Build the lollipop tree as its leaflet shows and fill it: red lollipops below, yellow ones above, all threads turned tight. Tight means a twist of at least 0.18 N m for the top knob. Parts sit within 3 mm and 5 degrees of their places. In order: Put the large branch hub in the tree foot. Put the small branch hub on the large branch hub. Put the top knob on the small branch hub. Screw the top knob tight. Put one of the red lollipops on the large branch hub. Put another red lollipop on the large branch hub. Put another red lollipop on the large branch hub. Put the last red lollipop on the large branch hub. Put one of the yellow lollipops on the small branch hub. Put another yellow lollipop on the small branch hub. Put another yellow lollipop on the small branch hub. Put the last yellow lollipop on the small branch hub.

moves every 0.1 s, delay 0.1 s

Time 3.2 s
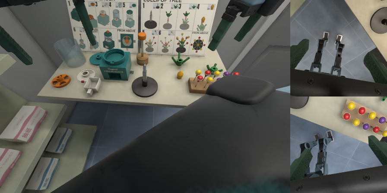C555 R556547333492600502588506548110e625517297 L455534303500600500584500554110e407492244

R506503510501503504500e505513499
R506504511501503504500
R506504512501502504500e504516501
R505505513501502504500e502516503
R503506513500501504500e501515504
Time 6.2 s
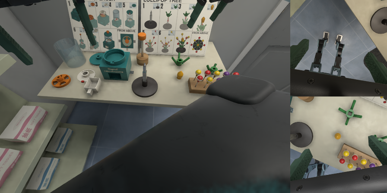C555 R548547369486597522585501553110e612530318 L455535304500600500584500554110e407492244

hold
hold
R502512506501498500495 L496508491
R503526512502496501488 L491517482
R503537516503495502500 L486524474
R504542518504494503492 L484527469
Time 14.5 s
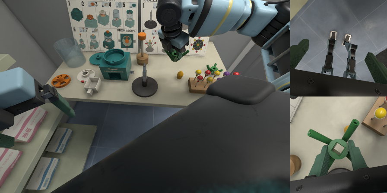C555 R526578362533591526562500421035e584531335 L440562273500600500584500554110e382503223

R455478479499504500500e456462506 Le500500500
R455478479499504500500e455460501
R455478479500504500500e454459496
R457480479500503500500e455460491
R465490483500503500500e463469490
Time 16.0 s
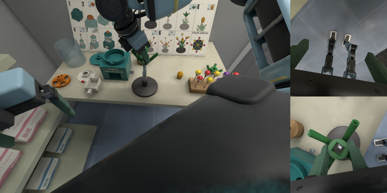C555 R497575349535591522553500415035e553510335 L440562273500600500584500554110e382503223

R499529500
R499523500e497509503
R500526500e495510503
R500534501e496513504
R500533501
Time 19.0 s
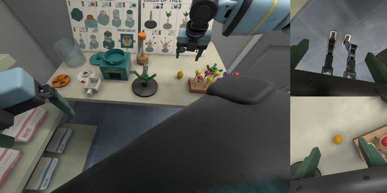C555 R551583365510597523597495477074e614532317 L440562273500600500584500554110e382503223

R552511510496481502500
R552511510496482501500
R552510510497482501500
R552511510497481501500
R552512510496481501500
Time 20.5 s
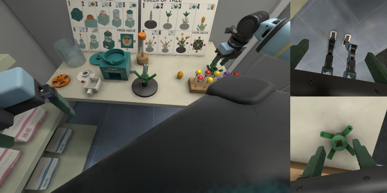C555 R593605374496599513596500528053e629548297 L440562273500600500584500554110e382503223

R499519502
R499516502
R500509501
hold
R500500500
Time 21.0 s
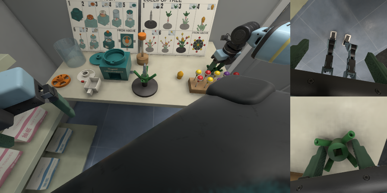C555 R593611375496599513596500527051e628548298 L440562273500600500584500554110e382503223

R500500500500500500480
hold
R500500500
hold
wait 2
R499485499
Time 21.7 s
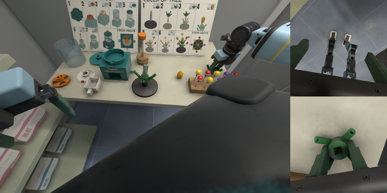C555 R593611375496599513596500527035e628547298 L440562273500600500584500554110e382503223

R495470498
R482465495500502500500
R468468491500505500500
R459472489500506499500
R455475488500506500500
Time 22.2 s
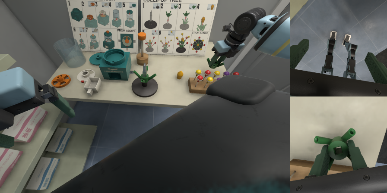C555 R584596372497599514597500523035e627545300 L440562273500600500584500554110e382503223

R454478487499506500500
R454478487499507500500
R454479487500507500500
R454479487500507500500
R454480486499507500500e477479524
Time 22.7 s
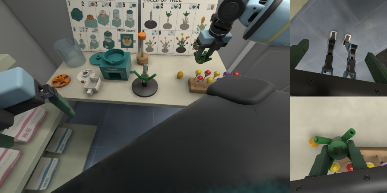C555 R559584365499599514599500510035e619537312 L440562273500600500584500554110e382503223

R452481486499507500500e474475523
R452482487500507500500e472475523
R452482487500507500500e467476523
R452481487500507501500e464474521
R452483486500507500500
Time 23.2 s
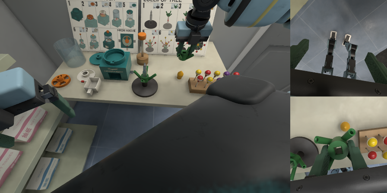C555 R533574358501599514600499497035e602523324 L440562273500600500584500554110e382503223

R452484486500507500500
R451485486500507500500
R451485486500507501500
R453487487500507501500e457481509
R462496490500505500500e464486506
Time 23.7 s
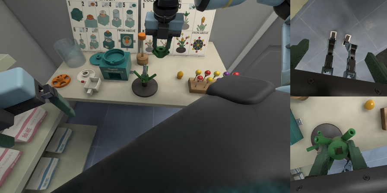C555 R506566351503599514599499483035e579512332 L440562273500600500584500554110e382503223

R474505492500503500500e474493504
R487507496
R496502499500501501500
hold
hold
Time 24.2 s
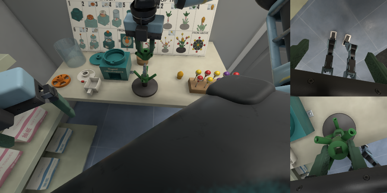C555 R497567348503599513598500478035e572511333 L440562273500600500584500554110e382503223

R499510500500501500500
R497520500500501501500
R498522500500501501500
R499518500
R500517500
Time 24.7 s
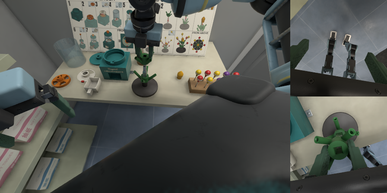C555 R496574348503599513597501477035e571514335 L440562273500600500584500554110e382503223

R500517500
R500519500
R500520501
R500513501
hold
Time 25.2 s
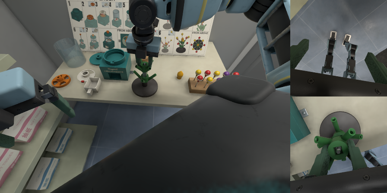C555 R496584348502599513597501477035e571518336 L440562273500600500584500554110e382503223

hold
R500501501500500500517
hold
hold
hold
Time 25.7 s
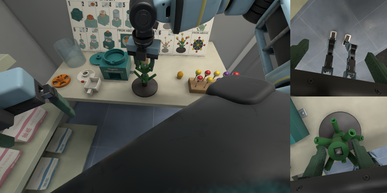C555 R496584348503599513597501477052e571519336 L440562273500600500584500554110e382503223

R500497499
R500485498e500490497
R501472496
R508463490499498500500
R518464486499494500504
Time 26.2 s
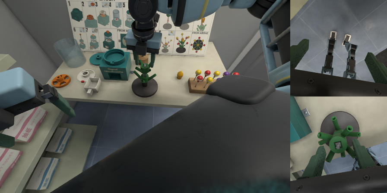C555 R497574346502599513598501478052e573514334 L440562274500600500584500554110e382503223

R531478491498489500500
R541495498497485499505
R544509508496483499500e542517489
R541517515496483499500e539518488
R539522519496483499500
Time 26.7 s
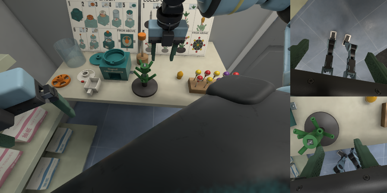C555 R517572347500600508600500505058e593519329 L440562273500600500584500554110e382503223

R537525522497483499500
R536527525497483499500
R535528526497483499500
R533529525497484499500
R530531523498486499500
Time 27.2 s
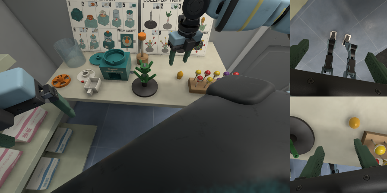C555 R537587359500600502593499535058e605531323 L440562273500600500584500554110e382503223

R520530516499490500500
R510527508499495500500
R504516503500498500500e500501501
hold
hold
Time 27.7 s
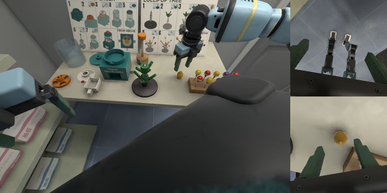C555 R543598364500600500589500545058e607534323 L440562274500600500584500554110e382503223

R500501499
R500502500500500500495
R502510501
R503519501500500500495
R503522501
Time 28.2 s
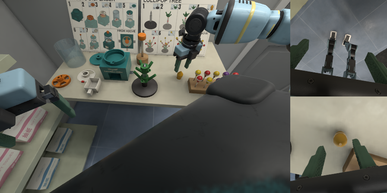C555 R543602364500600500589500545048e607535323 L440562274500600500584500554110e382503223

R502522500500501500497
R500519500
R500516500
R500510500
hold
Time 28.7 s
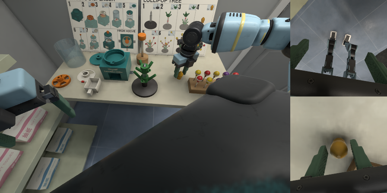C555 R544611364500600500590500544045e606537323 L440562274500600500584500554110e382503223

hold
R500499500500500500479
hold
hold
hold
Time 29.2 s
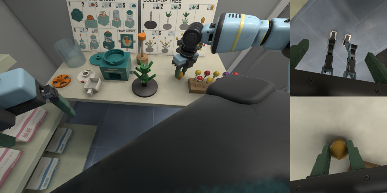C555 R544611364500600500590500544031e606537323 L440562274500600500584500554110e382503223

hold
hold
R499485500500499500500
R497469499500497500500
R488461495500492500500e497488502
R478462491499486500500e489484506 Le501499500
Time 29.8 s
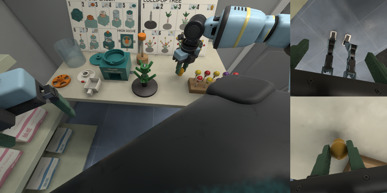C555 R541601363500600500587500549031e606535323 L440562274500600500584500554110e382503223

R472464491500483500500
R470468490500481500500
R470468490500481500500
R470469489500481500500
R470469489500481500500
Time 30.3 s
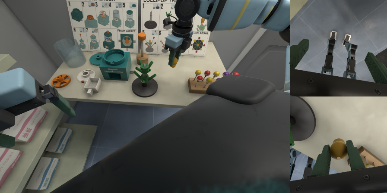C555 R526582358500600500566500575031e597527328 L440562274500600500584500554110e382503223

R470470490500481500500e477482508
R470471490500481500500e475480507
R471473489500481500500e475482506
R470475490500481500500
R470479490499481500500
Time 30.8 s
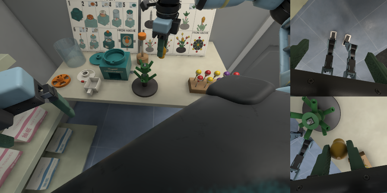C555 R510566353500600501535499594031e584517332 L440562273500600500584500554110e382503223

R470484490500481500500
R471492490500482501500
R478505492500486501500
R486515496500491500500
R494513499500496500500
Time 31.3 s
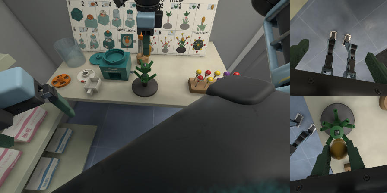C555 R497565348500600500507500600031e572515335 L440562273500600500584500554110e382503223

hold
hold
hold
R499510499e499499500
R497520499499500499500
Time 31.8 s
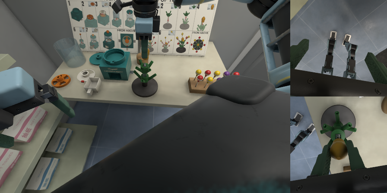C555 R496568348500600500506500600031e572516335 L440562273500600500584500554110e382503223

R498521499
R499517500
R500508500
hold
R500502501500500500504
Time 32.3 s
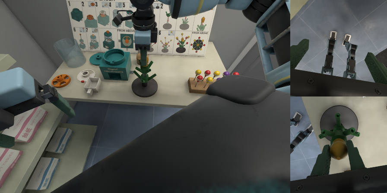C555 R495575348501600500506500600031e571518336 L440562273500600500584500554110e382503223

hold
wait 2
R500502500500523500500
R500502500500546500500e500497499
R500502500500555499500
R500502499500555499500e499493498
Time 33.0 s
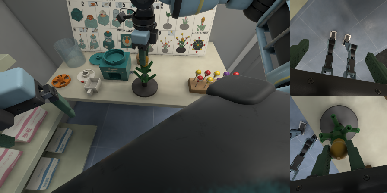C555 R495575348501600500547500588031e571517336 L440562273500600500584500554110e382503223

R500502499500555499500
R500502499500556498500
R500502499500556498500e498493498
R499502499500556498500
R499502498500556498500e498493498
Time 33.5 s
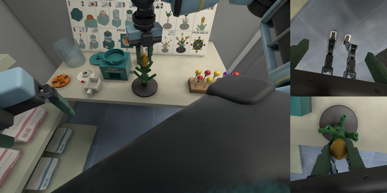C555 R496575348500600499600500506031e571513335 L440562273500600500584500554110e382503223

R499502498500555499500
R499502498500555499500e498491497
R499502498499556498500
R498502498499556498500e496490497 L499500500
R498502498499552498500
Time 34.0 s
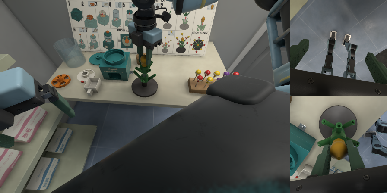C555 R496575348500600499556499417031e571509333 L440562273500600500584500554110e382503223

R498502499499533499500
R498502499499513499500
hold
R498502499499500500500
hold
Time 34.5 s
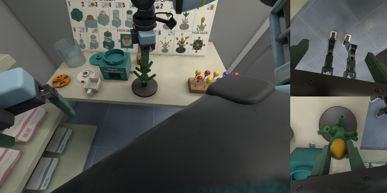C555 R496575348500600499520499402031e570508333 L440562274500600500584500554110e382503223

R498502499499500500513
hold
hold
hold
R500499500500496500500
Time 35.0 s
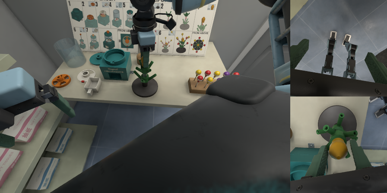C555 R496576348501600499520499402044e570508333 L440562274500600500584500554110e382503223

R500499500500478501500
R500499500500459501500e501506502
R501500500500450501500
R501500500500448501500e501506502
R501499500500447501500
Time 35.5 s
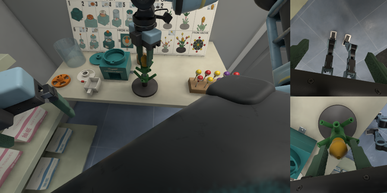C555 R496575348500600499578499438044e571511334 L440562273500600500584500554110e382503223

R501499500500447501500
R501500500499447500500e500505502
R501500500499447500500
R500500500500448501500
R500500501500448501500e502507502
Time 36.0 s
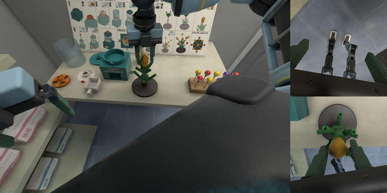C555 R496575348501600499595499531044e572515335 L440562274500600500584500554110e382503223

R500500501500447501500
R500500500500447501500e501504501
R500501500500448501500
R500499500500448501500e500504501
R500500500499447501500
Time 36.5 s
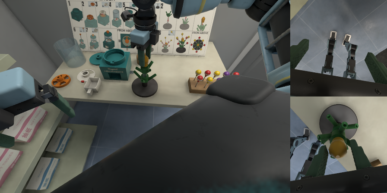C555 R496575348501600500527500596044e572518336 L440562273500600500584500554110e382503223

R500500500500447501500e501504501
R500500500500448501500
R500500500500448501500
R500501500500448500500e500504501
R500500500500447501500
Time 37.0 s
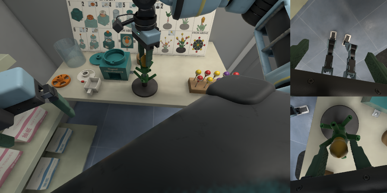C555 R496575348500600500435501576044e572521336 L440562273500600500584500554110e382503223

R500499500500447501500
R501500500500447501500e501505501
R500501500500448501500
R500500500500451501500e501501500
R500500500500469500500
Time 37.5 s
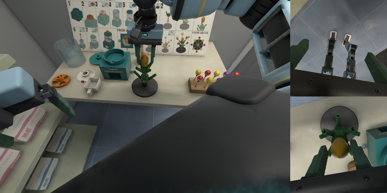C555 R496575348500600499401500490044e573523337 L440562273500600500584500554110e382503223

R500500500500489500500
hold
hold
R500500500500500500480
hold
hold
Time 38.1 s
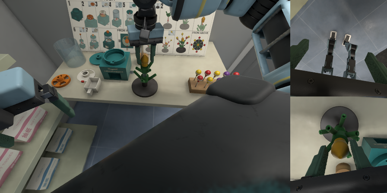C555 R496575348500600499402500480037e573523337 L440562273500600500584500554110e382503223

hold
R502500501500504500500
R502500501500522500500
R502501501500542499504
R502501500500552499500e500496499
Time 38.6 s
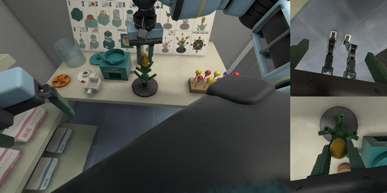C555 R496575348500600499400500501031e573523337 L440562273500600500584500554110e382503223

R502501501500554499500
R502502501500553498500e499495499
R502502500500553498500
R502502500500554498500e498495499
R503503500499554498500
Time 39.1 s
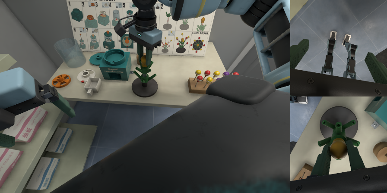C555 R496575348499600500444500583031e573521337 L440562274500600500584500554110e382503223

R503503500499553498500e498495499
R503503500499553497500
R502503500499554497500e497494499
R502503500499554498500
R502503500499554498500e500493498
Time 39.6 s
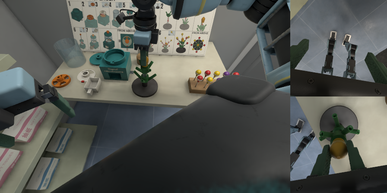C555 R496575348500600500538500592031e572518336 L440562274500600500584500554110e382503223

R502503499499553498500
R502503499499553498500
R502503499499553498500e500494498
R502503499499554498500
R502503499499554498500
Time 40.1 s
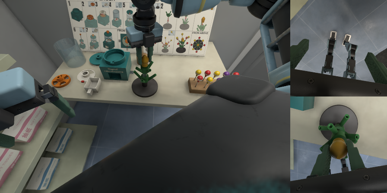C555 R496575348500600500598500520031e572514335 L440562273500600500584500554110e382503223

R502503499499553498500e498493498
R502503499499553498500
R501503499499553498500
R501503499499554497500e497493498
R501503499499554497500
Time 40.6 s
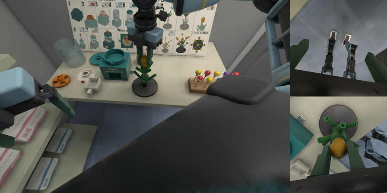C555 R496575348499600499571500430031e572511334 L440562274500600500584500554110e382503223

R501503499499550498500
R501503499499531498500
R501503499499512498500
hold
hold
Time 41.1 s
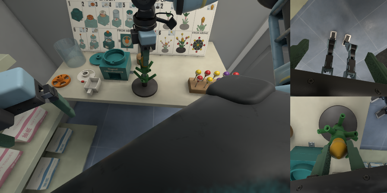C555 R496575348500600500521500402031e571509333 L440562274500600500584500554110e382503223

R501503499499500499513
hold
hold
hold
R500500500499497500500e499497499
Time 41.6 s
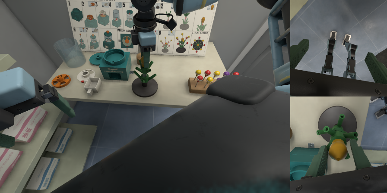C555 R496576348500600499521499402044e571509333 L440562274500600500584500554110e382503223

R500499500499478500500
R500499500500459501500
R500499501500450501500e502506502
R500499501500448501500
R499499500500447501500
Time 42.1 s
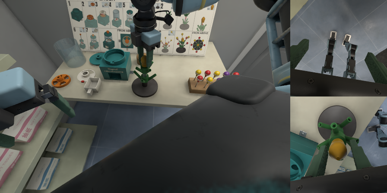C555 R496575348501600499573499432044e571511334 L440562273500600500584500554110e382503223

R500500500500447501500e501506502
R500499500499447501500
R500499500499448501500
R500500501500448501500e500506502
R500500501500448501500
